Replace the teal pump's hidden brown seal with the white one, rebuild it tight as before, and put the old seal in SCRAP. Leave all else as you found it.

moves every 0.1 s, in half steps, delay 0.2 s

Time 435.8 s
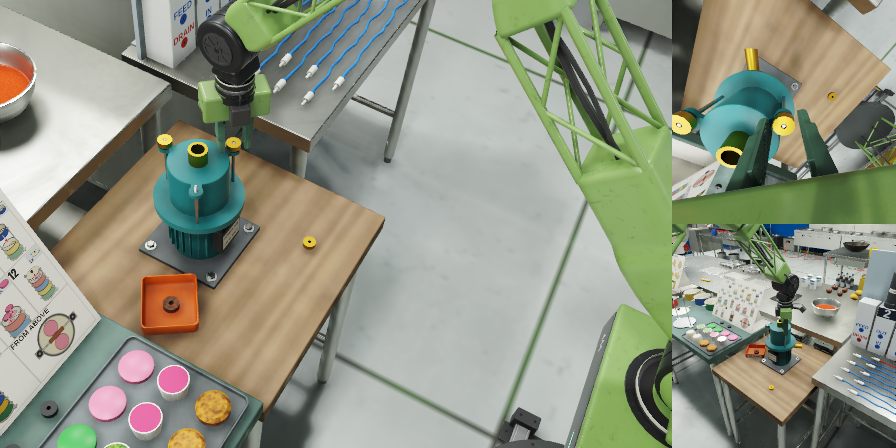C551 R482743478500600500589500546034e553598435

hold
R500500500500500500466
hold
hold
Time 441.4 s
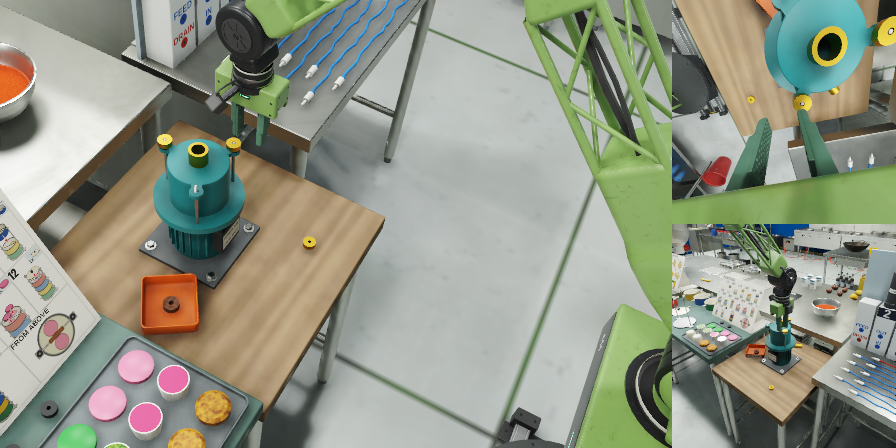C551 R492735475500600500406499535035e562589433

R554548489499466499500
R550554490500466500500
R546558491500466500500
R542560493500466500500
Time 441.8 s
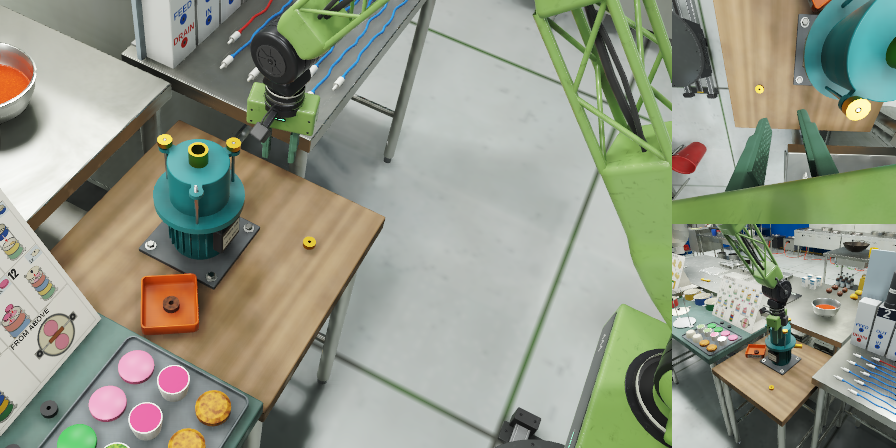C551 R505745473500600500400500510035e563590435

R536564492500466500500
R533564492500466500500
R529566493500464500500
R524570497500464500500
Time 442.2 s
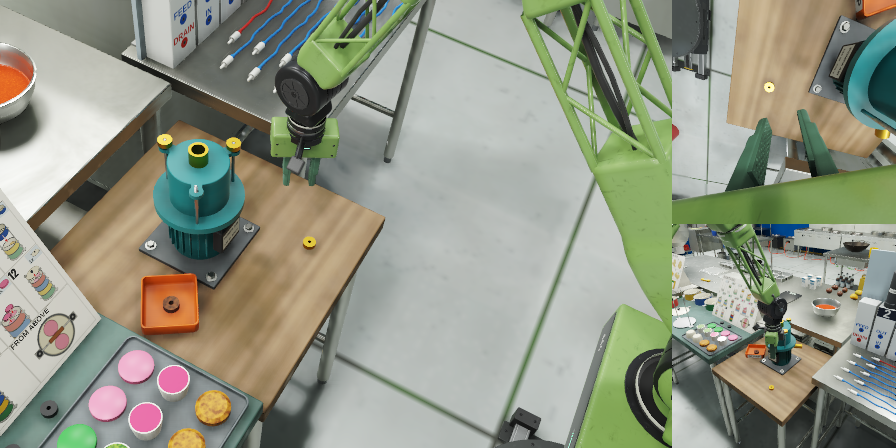C551 R514759471499600500401499483035e560595440

R521570497500466500500
R517572498500466500500
R513570497501466499500
R509568498500466500500
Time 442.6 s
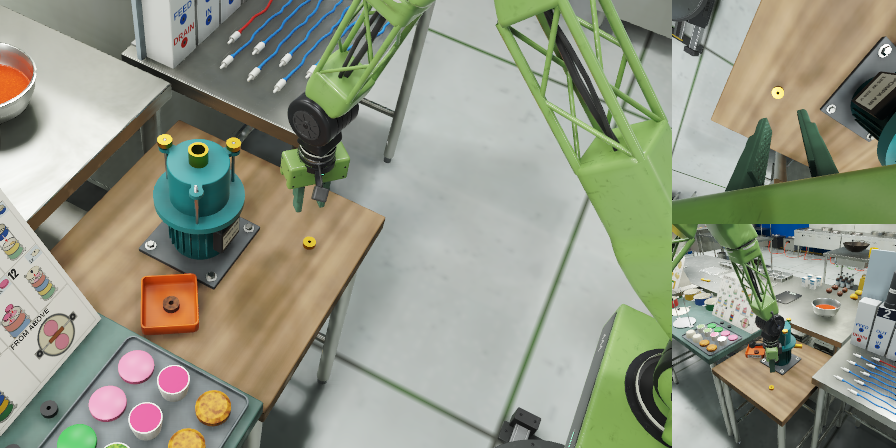C551 R519774470499600500410499457035e553605447

R506558498500466500500
R506546500500466500500
R501534499500466500500
R501526501500466500500
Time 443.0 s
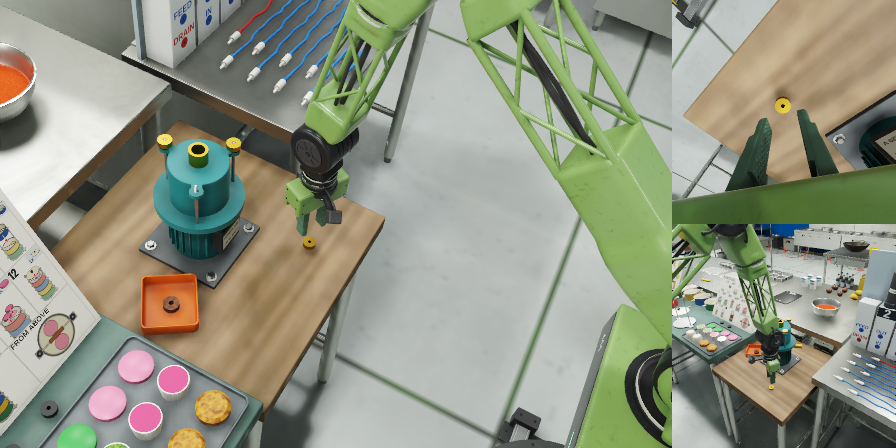C551 R521788470500600500424500435035e547615452

R499516501500472500500
R500510500500482500500
hold
R500502500500498500500
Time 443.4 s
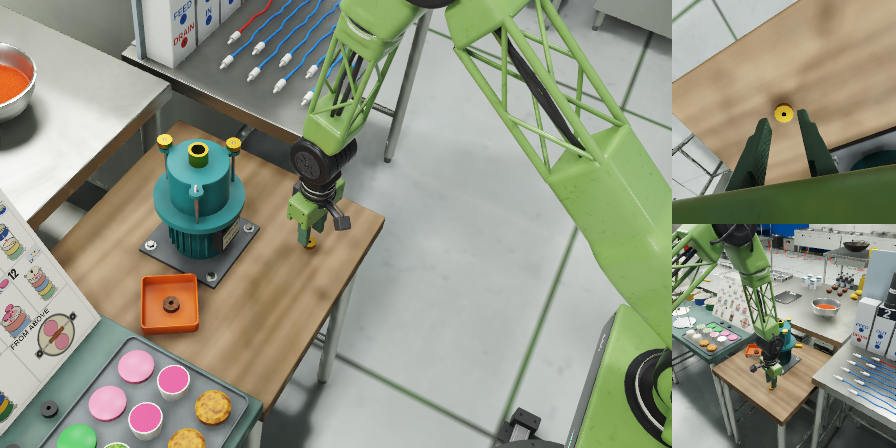C551 R521793470500600500441500419035e545618453

hold
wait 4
R500502500
hold
hold
